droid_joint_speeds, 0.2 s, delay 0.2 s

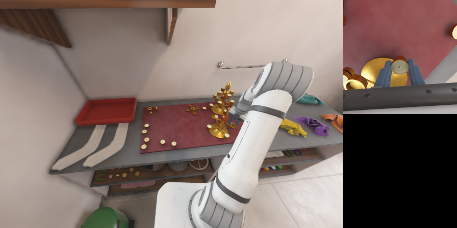R joints 29 34 100 0 45 16, 538 -264 78, 0 0 -100, -71 -71 0, 30. Torso joints 457. Base. Camera 5 152 691, 71 2 -70, 3 -100 0

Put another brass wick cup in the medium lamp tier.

[0.00, -0.03, 0.00, 0.00, 0.03, 0.00, 0.61, 0.000, 0.000, 0.000, 0.00]
